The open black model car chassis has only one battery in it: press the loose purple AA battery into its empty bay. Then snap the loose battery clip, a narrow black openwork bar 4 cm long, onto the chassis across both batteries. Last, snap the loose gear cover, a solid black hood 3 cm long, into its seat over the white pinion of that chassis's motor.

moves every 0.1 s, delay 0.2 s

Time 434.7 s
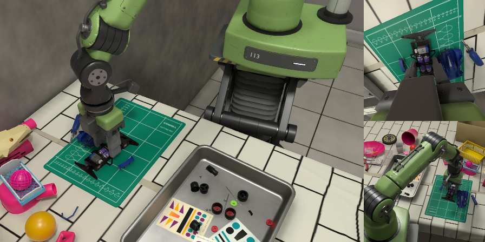C543 R454653386500600500421500561042e489544409

hold
hold
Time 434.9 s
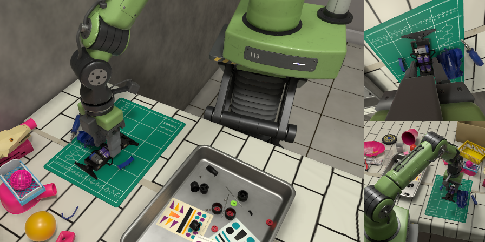C543 R454653386500600500421500561042e489544409

hold
hold
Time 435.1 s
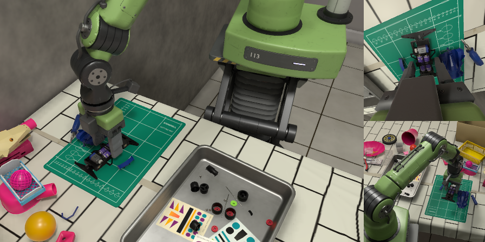C543 R455653386500600500421500561052e489544409

hold
R501497500
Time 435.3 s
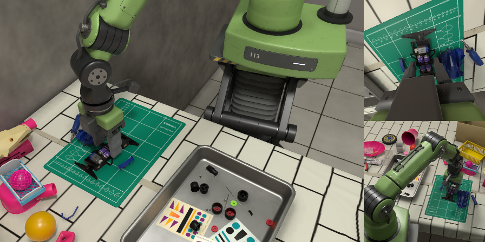C543 R455653386500600500421500561047e489544409

R501495500
R500494500
R499495500
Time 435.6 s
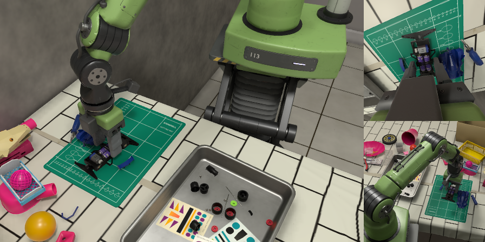C543 R455652386500600500421500561047e489544409

hold
hold
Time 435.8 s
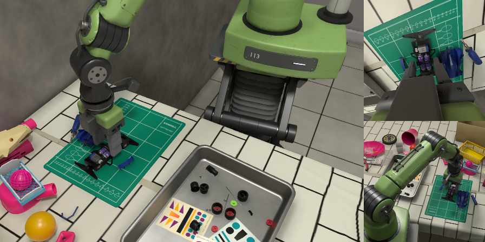C543 R454651386500600500421500561047e489543409

R500499501
R500499501499500500460
R500499501500500500460
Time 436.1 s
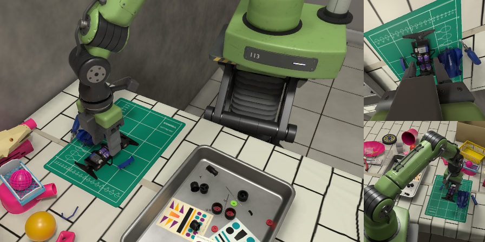C543 R454651386500600500421500561047e489543409

R501498500500500500460
hold
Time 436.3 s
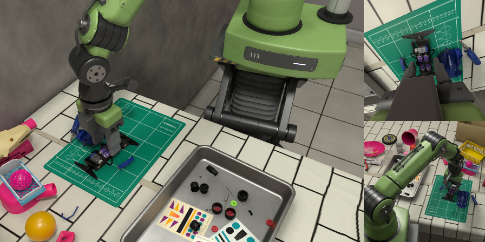C543 R454651386500600500421500561047e489543410

R501499501500500500460
hold
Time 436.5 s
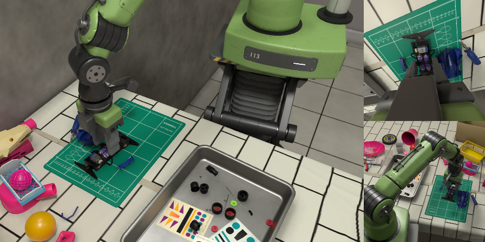C543 R454651385500600500421500561033e489543409

hold
hold
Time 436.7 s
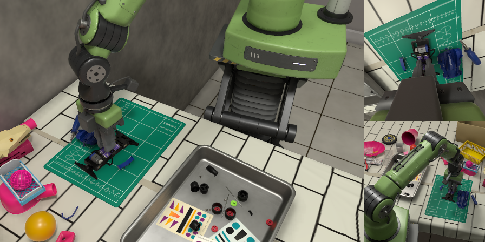C543 R454651386500600500421500561005e489543409

R500500500
R500504500
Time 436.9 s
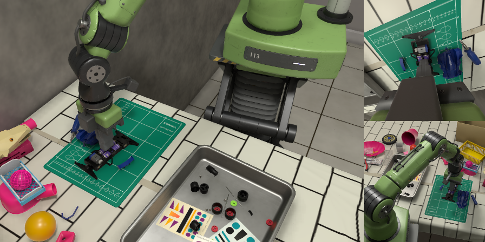C543 R454651386500600500421500561000e489543409

R501507501
R501509501
